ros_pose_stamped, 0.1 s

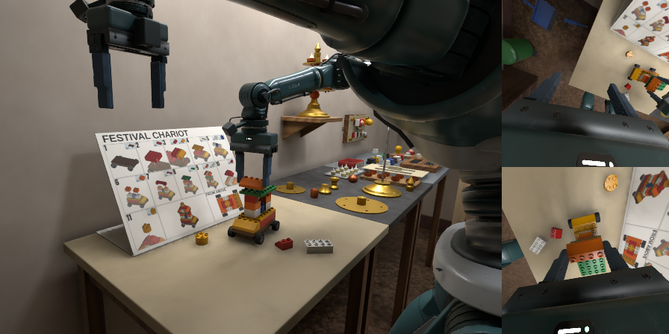R 445 7 155, -1 0 -100, 98 19 -1, 62. L 423 332 344, 1 0 -100, 19 -98 0, 88. Base. Camera -24 586 346, 62 -76 -21, -77 -64 3
right_pose: {position: {x: 0.4447, y: 0.0067, z: 0.1547}, orientation: {x: -0.638, y: -0.770, z: 0.002, w: 0.004}}
right_gripper: {position: 0.0623}
left_pose: {position: {x: 0.4231, y: 0.3321, z: 0.3443}, orientation: {x: -0.995, y: -0.097, z: -0.005, w: 0.000}}
left_gripper: {position: 0.0884}
base: {forward: 0.0000, left: 0.0000, turn_left: 0.000}

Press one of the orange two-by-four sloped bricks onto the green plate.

right_pose: {position: {x: 0.4444, y: 0.0069, z: 0.1547}, orientation: {x: -0.638, y: -0.770, z: 0.003, w: 0.004}}
right_gripper: {position: 0.0523}
left_pose: {position: {x: 0.4231, y: 0.3321, z: 0.3442}, orientation: {x: -0.995, y: -0.097, z: -0.005, w: -0.001}}
base: {forward: 0.0002, left: 0.0000, turn_left: 0.000}
